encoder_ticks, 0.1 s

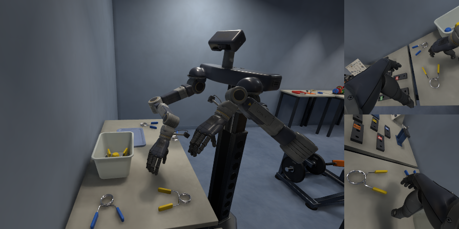R joints 6 65 -86 84 37 -65 44, 490 108 129, 4 -5 -100, 79 61 0, 79, tips 15 -1 124, 21 94 125, 4 94 125, -13 94 122, -28 96 107. L joints 81 74 -60 126 70 -94 34, 397 299 322, 0 0 -100, -100 -1 0, 96, tips 15 12 123, 21 -106 124, 4 -106 125, -13 -107 122, -28 -104 102. Torso joints 686. Base. Camera 824 778 685, -47 -81 -35, -87 48 6
2118,2783,1065,3001,2466,1309,2550,79,15,-1,124,21,94,125,4,94,125,-13,94,122,-28,96,107,2972,2891,1370,3483,2849,979,2439,96,15,12,123,21,-106,124,4,-106,125,-13,-107,122,-28,-104,102,686,0,0,2048

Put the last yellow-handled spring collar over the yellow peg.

2062,2773,1051,2961,2494,1378,2492,79,15,-1,124,21,94,125,4,93,125,-13,95,121,-28,96,107,2972,2889,1368,3484,2848,980,2439,96,15,12,123,21,-106,124,4,-106,125,-13,-107,122,-28,-104,102,687,0,0,2048
